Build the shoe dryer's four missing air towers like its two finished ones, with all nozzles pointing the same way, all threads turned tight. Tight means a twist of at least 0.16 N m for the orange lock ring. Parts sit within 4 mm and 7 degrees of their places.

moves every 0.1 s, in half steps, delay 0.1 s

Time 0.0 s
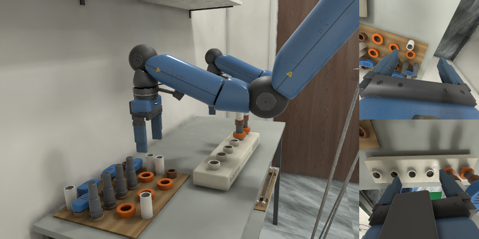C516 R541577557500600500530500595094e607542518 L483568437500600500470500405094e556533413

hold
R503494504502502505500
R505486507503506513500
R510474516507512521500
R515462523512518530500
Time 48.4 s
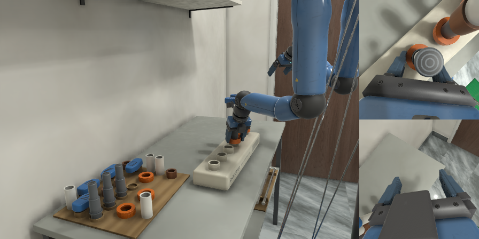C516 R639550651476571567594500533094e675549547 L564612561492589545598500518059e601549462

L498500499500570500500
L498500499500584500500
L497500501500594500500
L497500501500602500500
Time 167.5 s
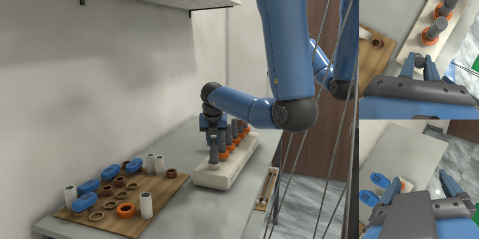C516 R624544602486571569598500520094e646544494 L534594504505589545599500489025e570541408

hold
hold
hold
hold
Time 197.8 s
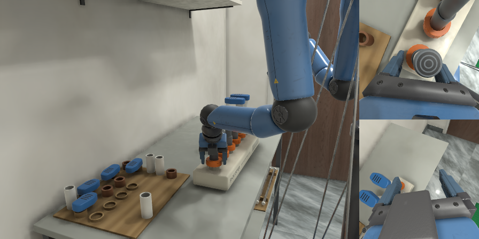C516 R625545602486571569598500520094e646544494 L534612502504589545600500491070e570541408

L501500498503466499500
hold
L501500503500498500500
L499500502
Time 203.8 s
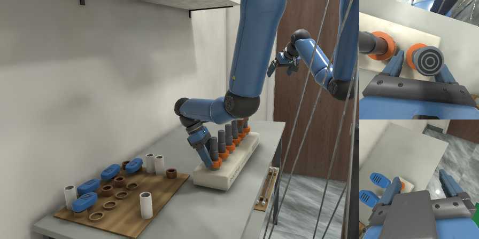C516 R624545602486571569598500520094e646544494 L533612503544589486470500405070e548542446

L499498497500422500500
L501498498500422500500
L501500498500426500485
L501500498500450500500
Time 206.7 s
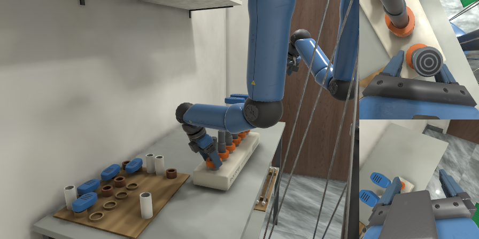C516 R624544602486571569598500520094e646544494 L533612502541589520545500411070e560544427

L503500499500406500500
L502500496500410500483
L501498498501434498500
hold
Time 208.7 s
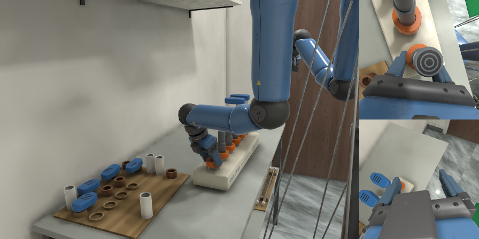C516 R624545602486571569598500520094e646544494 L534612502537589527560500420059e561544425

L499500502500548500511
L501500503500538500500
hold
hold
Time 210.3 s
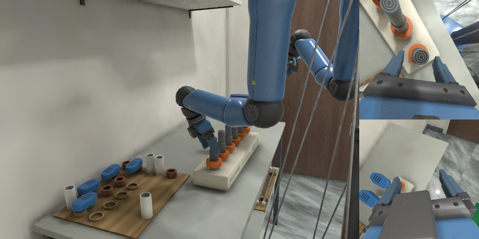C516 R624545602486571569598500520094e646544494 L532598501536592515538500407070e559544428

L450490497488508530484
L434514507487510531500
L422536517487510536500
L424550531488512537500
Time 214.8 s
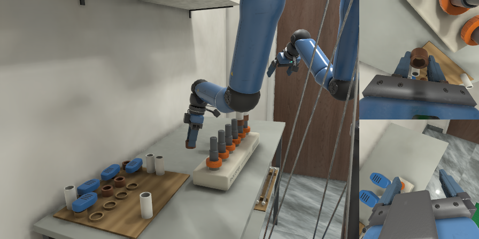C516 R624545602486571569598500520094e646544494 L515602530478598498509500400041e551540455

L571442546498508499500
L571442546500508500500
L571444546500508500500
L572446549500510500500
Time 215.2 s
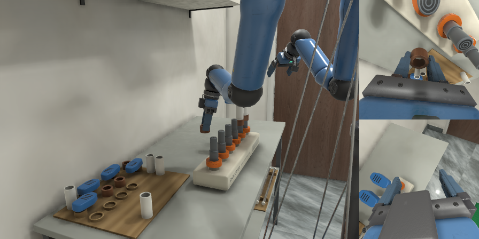C516 R624545602486571569598500520094e646544494 L531589540479598499503500400041e554537462

L576452549501510498500
L580466551501510498500
L582482552500510500500
L576498549500510500500
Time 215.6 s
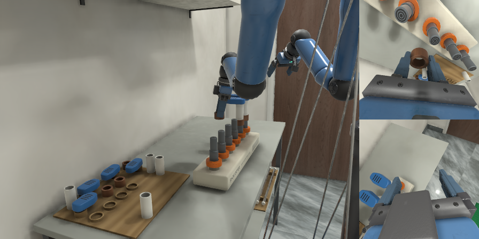C516 R624545602486571569598500520094e646544494 L548579551479598501495500400041e559533471

L565512541501508498500
L544518529501506498500
L527516518
L512508508500502500500
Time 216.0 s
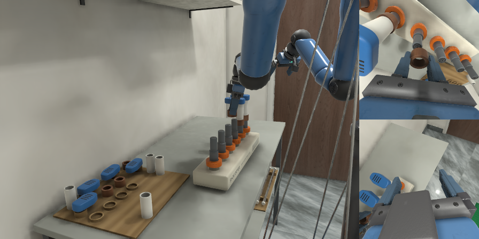C516 R625545602486571569598500520094e646544494 L562581560479598502489500401041e565528480

hold
hold
hold
L502508501501500498500
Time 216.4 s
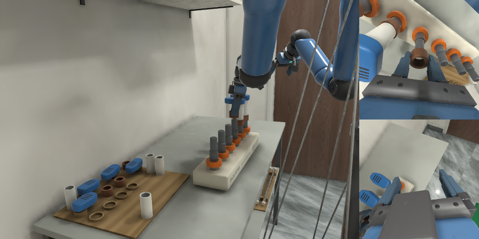C516 R624545602486571569598500520094e646544494 L563582561479598502488500401041e565527481

L504516502
L501518498
L500518500
L500526500
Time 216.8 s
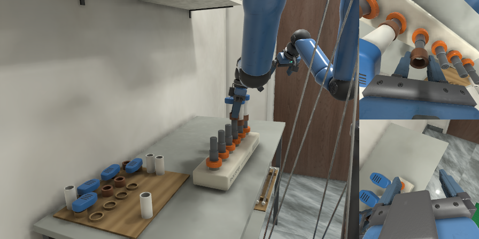C516 R624545602486571569598500520094e646544494 L564584561480598502488500401041e565527480

L500534500
L501542498
L500544500
L500534500
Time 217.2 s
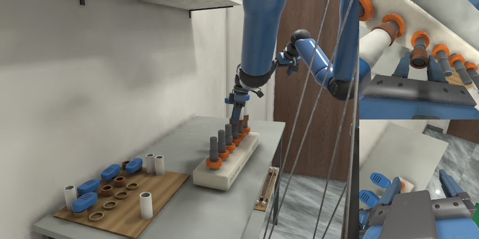C516 R624545602486571569598500520094e646544494 L564592561480598502488500401041e565527481

L500520500
L500510500
hold
hold
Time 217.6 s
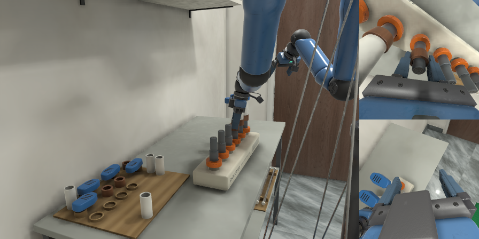C516 R624544602486571569598500520094e646544494 L564597561480598502488500401041e566526482

hold
L501504498500500500513
hold
hold
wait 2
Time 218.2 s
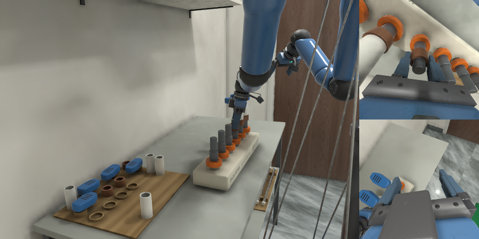C516 R624545602486571569598500520094e646544494 L564597561480598503488500401043e566526482

hold
hold
hold
L500482500
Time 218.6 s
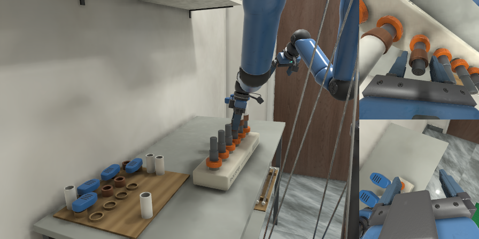C516 R624545602486571569598500520094e646544494 L564598561480598502488500401054e566526482

L499462502500502500500
L495446502500508500500
L484438501500512500500
L462440497500516500500
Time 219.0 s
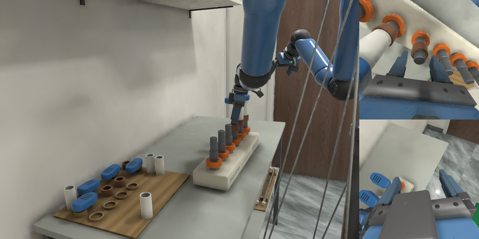C516 R624545602486571569598500520094e646544494 L563588562480598504484500401054e565527480

L440450490498516499500
L420462485498516499500
L407470481499516502500
L399480479501514503500
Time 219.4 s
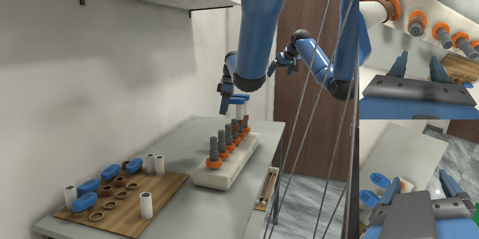C516 R624545602486571569598500520094e646544494 L548578559481598506472500404054e560530477

L397488482503512504500
L397498482502512505500
L399502483501512507500
L398504485501512507500
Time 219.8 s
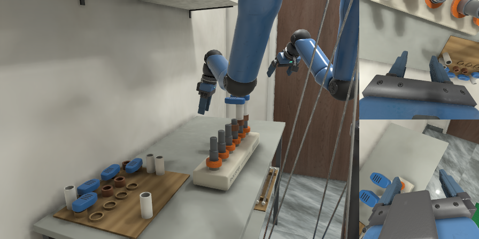C516 R624545602486571569598500520094e646544494 L529576556480597509464501407054e552532473

L396504484504512506500
L397500482504512506500
L398498481502512505500
L398496481502510505500
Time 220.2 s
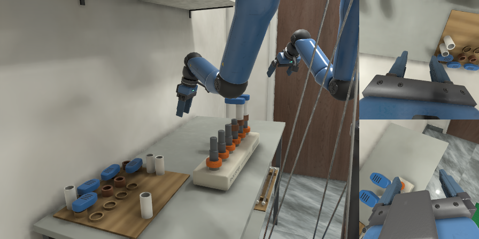C516 R624545602486571569598500520094e646544494 L503577552476596513454500411054e545532470

L399496479502510505500
L399498479503510504500
L399502479503508504500
L399508479502508505500
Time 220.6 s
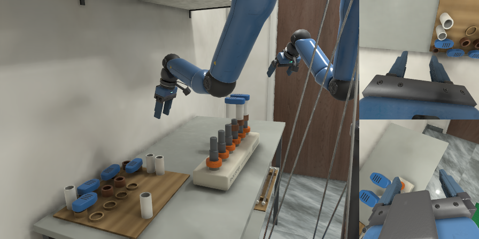C516 R624545602486571569598500520094e646544494 L480577548475595516447501415054e536531469

L401512480502508505500
L401516480503506504500
L402518481504506504500
L412520483504504506500
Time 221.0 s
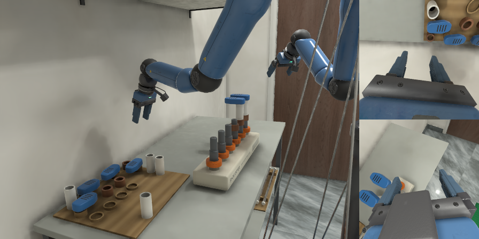C516 R624545602486571569598500520094e646544494 L458580543473594519443500418054e526527470

L426520488502504505500
L445516490
L465510494502502501500
L484504496
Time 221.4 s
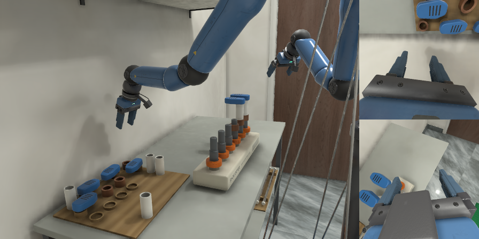C516 R624545602486571569598500520094e646544494 L443584541471593522440500420054e517521471

L498500499501500503500
hold
hold
L500500500
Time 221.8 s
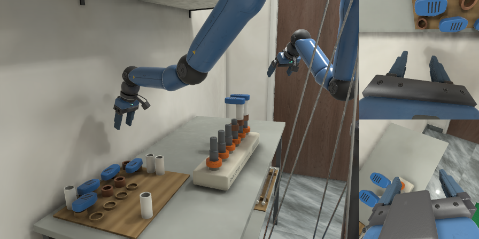C516 R624545602486571569598500520094e646544494 L442584540470593522440500420054e516521471

R500506500e500508500 L500508500e499506502
R500518500e500520500 L500520500e500518500
R500532500e500532500 L500532500e500532500
R500544500e501540498 L500542500e500538500
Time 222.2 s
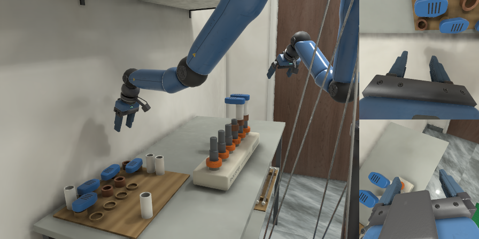C516 R624547602486571569598500520094e646546494 L442588541470593522440500420054e516522471

R500552500e501542494 L500550500e497540501
R500548500e500542496 L500546500e499540502
R500540500e500540500 L500540500e500540500
R501536498e500540500 L500538500e500540500
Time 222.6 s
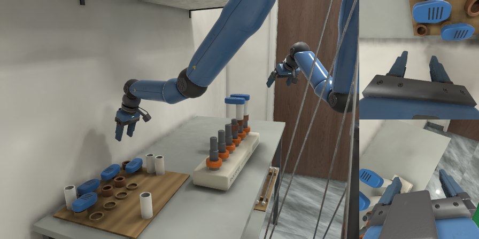C516 R624558602486571569598500520094e646555493 L442598541470593522440500420054e515531471

R501536498e500540500 L501538498e500540500
R500538500e500540500 L500538500e500540500
R500538500e499540502 L500538500e500540500
R500540500e500540500 L500538500e500540500
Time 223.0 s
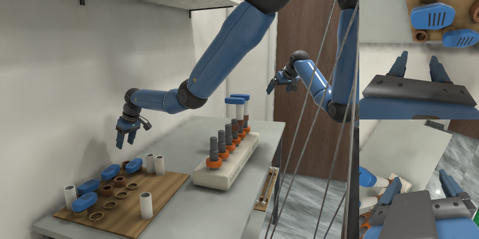C516 R624566602486571569598500520094e646563493 L442606540470593522440500420054e515540471

R500538500e500540500 L500540500e500540500
R500538500e500540500 L500538500e500540500
R500538500e499540502 L500538500e500540500
R500532500e500540504 L503532499e501542498
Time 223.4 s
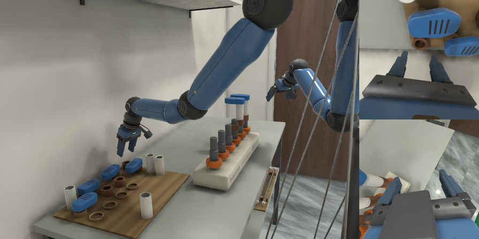C516 R624575602486571569598500520094e646572493 L442615541470593522440500420054e515549472

R500520500e498534508 L503520499e501536498
Re500518504 L500508500e500518500
R501502498
hold
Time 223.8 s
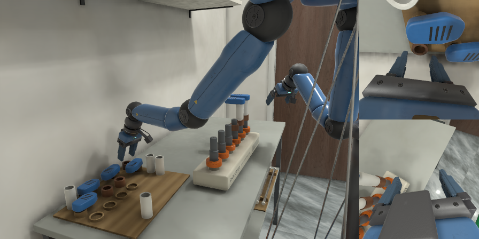C516 R624579602486571569598500520094e646579494 L442619541470593522440500420054e516556471

hold
hold
L502518501
L503536499
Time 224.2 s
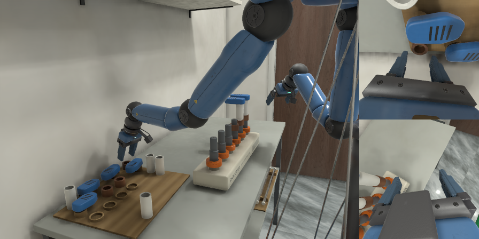C516 R624579602486571569598500520094e646579494 L442619541470593522440500420054e516555471

L503544499
L500542500
L500526500
L500510500
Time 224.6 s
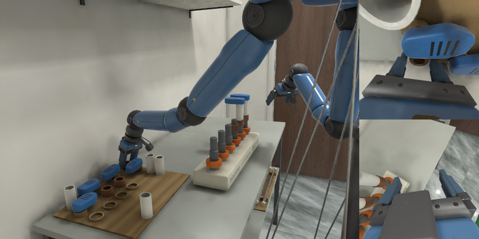C516 R624580602486571569598500520094e646579494 L442628541470593522440500420054e514554473

hold
hold
L500498500501500498479
hold
L500500500
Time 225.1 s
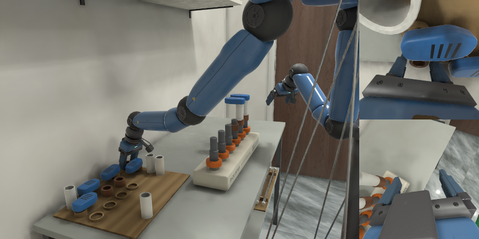C516 R624580602486571569598500520094e646579494 L442629541470593522440500420054e514553473

hold
hold
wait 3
R500496500 L501496498
R500484500e500484500 L501484498e503486499
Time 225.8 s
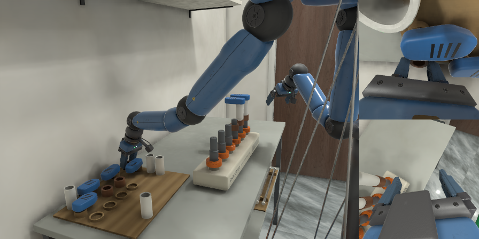C516 R624580602486571569598500520094e646579494 L442629541471593523440501420041e514553473

R500466500e500466500 L500468500e500466500
R500452500e499458502 L500452500e502458501
R501450498e500458504 L501448498e504462497
R501454498e499460502 L501454498e503462499
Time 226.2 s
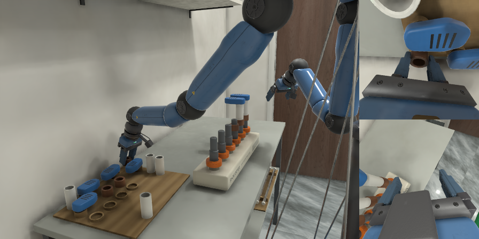C516 R624573602486571569598500520094e646573495 L442623541471593523440501420041e514548473

R500458500e500460500 L500460500e502460501
R500460500e500460500 L500460500e502460501
R500460500e500460500 L500460500e502460501
R500466500e502460496 L500466500e499458502
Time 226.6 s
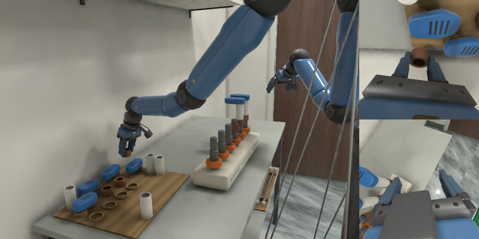C516 R624563602486571569598500520094e646564495 L442613541471593523440501420041e514539472

R500480500e502468492 L500480500e497462505
hold
hold
hold
